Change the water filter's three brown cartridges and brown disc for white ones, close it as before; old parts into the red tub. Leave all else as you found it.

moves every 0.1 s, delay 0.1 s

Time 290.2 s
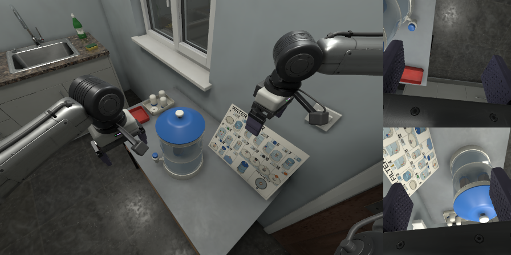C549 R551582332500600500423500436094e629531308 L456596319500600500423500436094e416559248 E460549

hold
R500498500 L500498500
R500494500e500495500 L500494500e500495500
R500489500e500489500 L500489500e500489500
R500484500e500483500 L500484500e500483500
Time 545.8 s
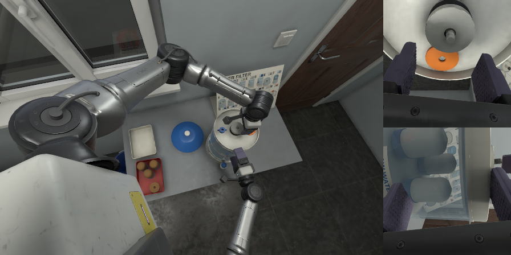C569 R551692292477517596496402517094e524657180 L560670319500600500497500600068e483608348 E560569

L522515500e520502486
L507516501500500500503
hold
L500502499
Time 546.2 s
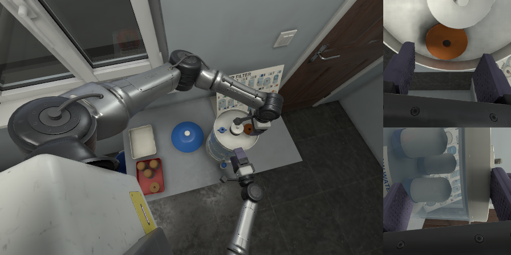C569 R551692292477517596496402517094e524657180 L569675319499600500497500600071e493609342 E560569

hold
hold
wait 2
L500510500
L500519500
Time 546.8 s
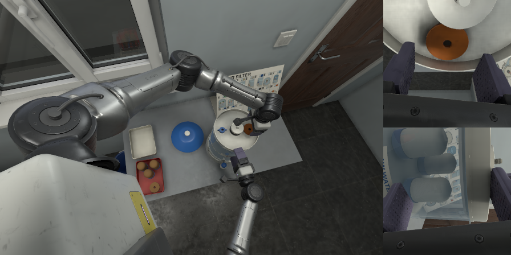C569 R551692292477517596496402517094e524657180 L569676319500600500497500600071e493609341 E560569

L499524499
L499521499
L499513499
hold
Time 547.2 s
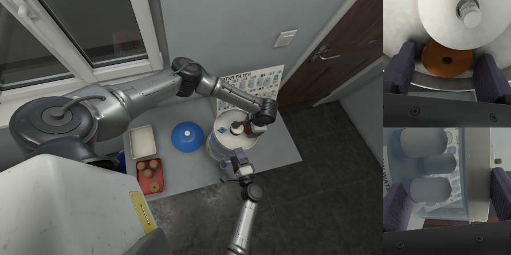C569 R551692292477517596496402517094e524657180 L569685319500600500497500600071e494613338 E560569

hold
L500500500500500500482
hold
L500500500
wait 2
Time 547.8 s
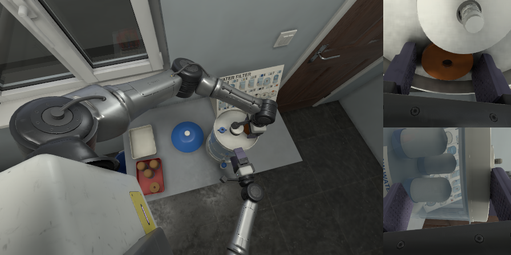C569 R551692292477517596496402517094e524657180 L569685319500600500497500600064e494613338 E560569

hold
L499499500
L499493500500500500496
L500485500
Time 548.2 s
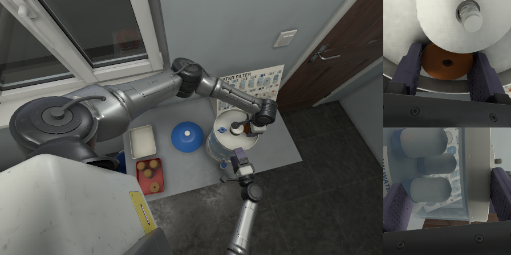C569 R551692292477517596496402517094e524657180 L569685319500600500497500600056e494613338 E560569

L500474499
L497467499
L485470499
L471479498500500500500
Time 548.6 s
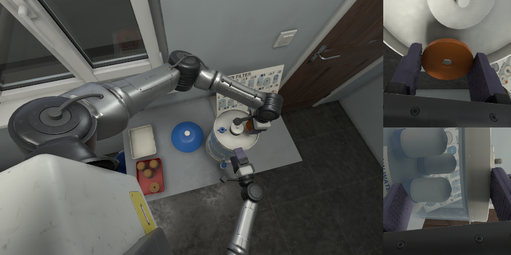C569 R551692292477517596496402517094e524657180 L568673319500600500497500600056e492609342 E560569

L464490498e472493520
L467499498
L477506499
L488509499
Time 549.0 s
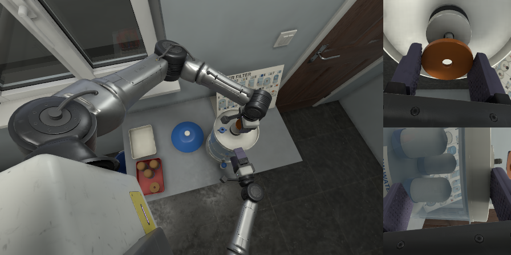C569 R551692292477517596496402517094e524657180 L554669318500600500497500600056e482606350 E560569

L496507499
hold
hold
hold
L500503500
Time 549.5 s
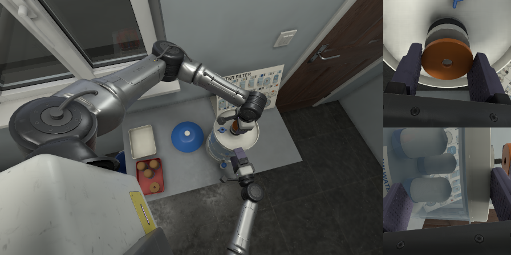C569 R551692292477517596496402517094e524657180 L552671318500600500497500600056e479607350 E560569

L500506500
L499509500
L499509500
L500510499
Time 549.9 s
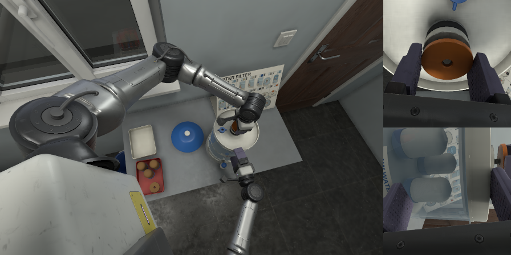C569 R551692292477517596496402517094e524657180 L552674318500600500497500600056e479608350 E560569

L500510499
L500507499
hold
hold
L499502500500500500512
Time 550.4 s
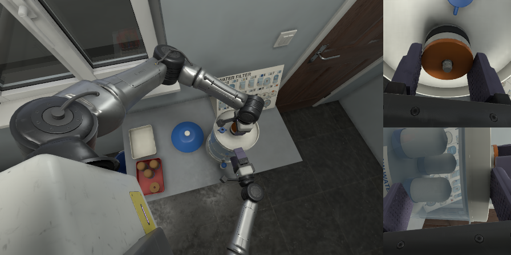C569 R551692292477517596496402517094e524657180 L553677318500600500497500600056e480610349 E560569

hold
hold
hold
hold
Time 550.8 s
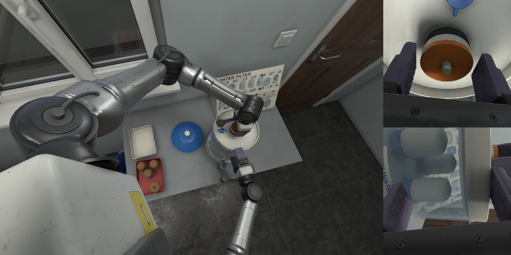C569 R551692292477517596496402517094e524657180 L552677318500600500497500600068e479610349 E560569

L500500499
L500496499
L500488500
L493482500500500500488
L480481499
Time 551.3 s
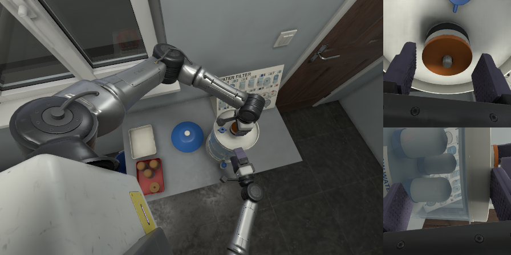C569 R551692292477517596496402517094e524657180 L552674318500600500497500600068e479609349 E560569

L468488498
L461499498
L467509498
L482515499e489502502
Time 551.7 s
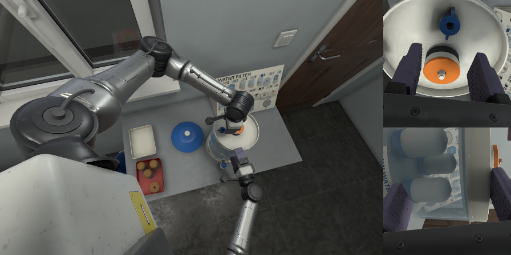C569 R551692292477517596496402517094e524657180 L539670318500600500497500600056e469607354 E560569

L494514499
hold
hold
hold
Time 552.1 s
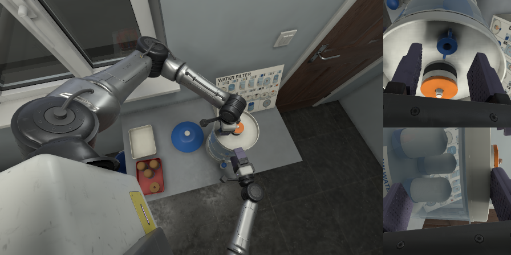C569 R551692292477517596496402517094e524657180 L536675318500600500497500600056e466608355 E560569

L500505500500506500500
L500510500500512500500
L500515499500518500500
L500519499500521500500
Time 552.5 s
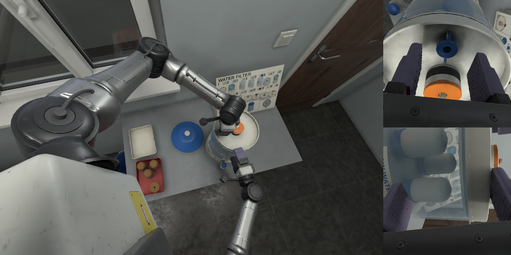C569 R551692292477517596496402517094e524657180 L536677318500600500509500600056e466608355 E560569

L499519500500515500500
L499515500500507500460
L500508500500503500500
hold
